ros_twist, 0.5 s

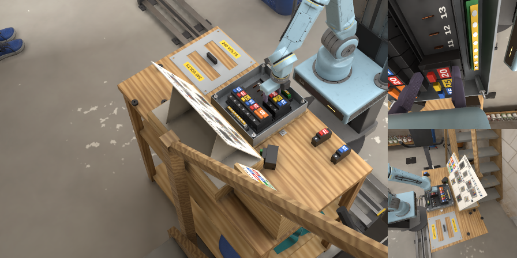R 408 26 85, 1 -1 -100, -100 0 -1, 54. Base. Camera 1255 812 1613, -27 -47 -84, -81 59 -6

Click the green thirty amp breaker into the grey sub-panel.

twist: {linear: {x: 0.080, y: 0.105, z: 0.059}, angular: {x: 0.00, y: 0.00, z: -0.49}}
gripper: {position: 0.049}
cmd_vel: {linear: {x: 0.000, y: 0.000}, angular: {z: 0.000}}
